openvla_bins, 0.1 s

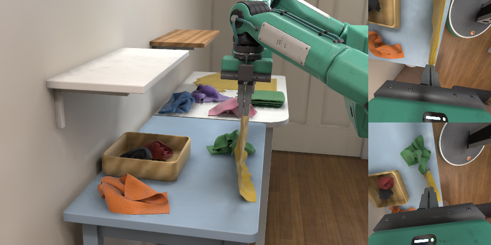R 188 -96 1257, -2 96 29, 98 8 -19, 2. L 138 -30 1023, -3 95 30, 98 9 -18, 2. Base. Camera 1328, 1 -95 -31

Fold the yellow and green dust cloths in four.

121 133 131 128 127 130 0 122 133 131 128 127 132 6 128 128 128
